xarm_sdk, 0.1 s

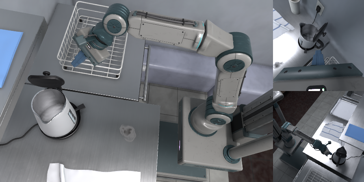R 673 9 329, 55 20 -81, 73 -58 35, 0. Camera 507 398 933, -7 -47 -88, -98 -11 14
arm.set_servo_cartesian([672.7, 9.5, 329.1, 156.5, -28.1, 62.9])
arm.set_gripper_position(0)

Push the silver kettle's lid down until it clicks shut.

arm.set_servo_cartesian([715.5, 2.6, 306.2, 155.7, -24.0, 60.8])
